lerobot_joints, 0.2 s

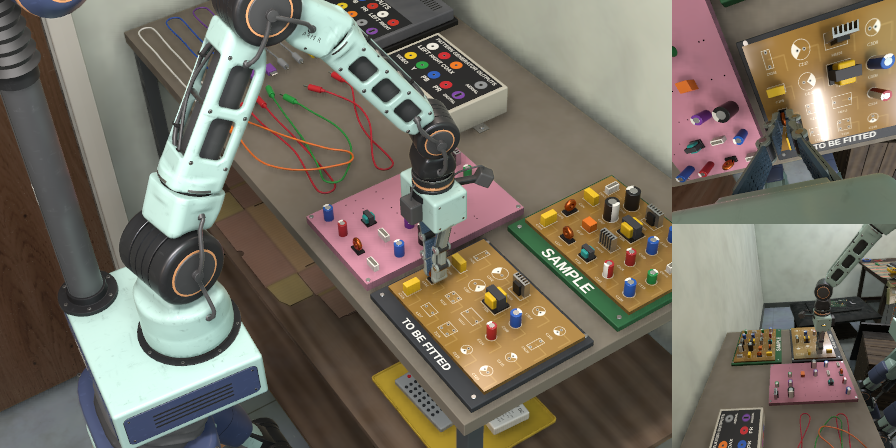R joints -16 26 -17 121 13 34 -15, 438 6 31, 0 0 -100, 7 -100 0, 8. Torso joints 363. Camera -176 -1094 1312, 28 68 -68, 89 -44 -7
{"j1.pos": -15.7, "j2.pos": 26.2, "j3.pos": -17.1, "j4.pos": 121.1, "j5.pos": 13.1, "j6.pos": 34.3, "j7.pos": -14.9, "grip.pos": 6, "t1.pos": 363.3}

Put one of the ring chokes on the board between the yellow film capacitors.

{"j1.pos": -15.7, "j2.pos": 26.1, "j3.pos": -17.1, "j4.pos": 121.1, "j5.pos": 13.1, "j6.pos": 34.3, "j7.pos": -14.9, "grip.pos": 17, "t1.pos": 363.2}
